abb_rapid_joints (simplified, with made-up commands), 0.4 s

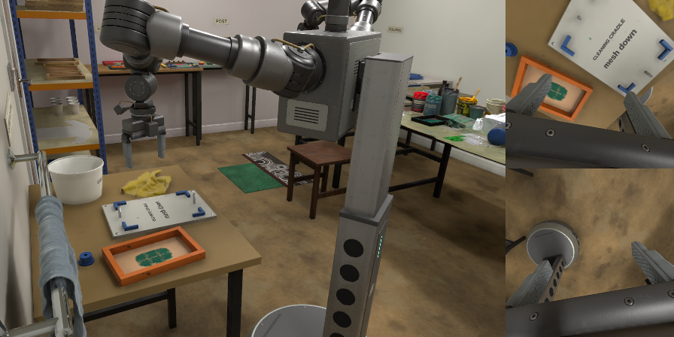R joints -5 118 9 132 -73 22 139, 326 -482 341, 0 0 -100, 0 -100 0, 110. L joints 116 51 -128 119 -67 6 143, 449 366 220, 0 0 -100, -18 -98 0, 100. Torso joints 830. Base. Camera -336 1177 643, 44 -82 -37, -87 -49 4
T_ROB_R: MoveAbsJ [-5.2,117.6,9.5,131.9,-73.2,22.4,138.8], v10, fine, tool0;
T_ROB_R: g_MoveTo 110.0;
T_ROB_L: MoveAbsJ [116.0,50.6,-128.4,118.6,-66.9,6.2,143.4], v10, fine, tool0;
T_ROB_L: g_MoveTo 100.3;
Set_torso [830.3];
Set_base [0.0,0.0,0.0];

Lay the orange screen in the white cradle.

T_ROB_L: MoveAbsJ [106.6,57.3,-125.8,116.6,-66.8,-1.3,92.1], v200, fine, tool0;
T_ROB_L: g_MoveTo 44.7;
Set_base [0.1,0.0,0.0];
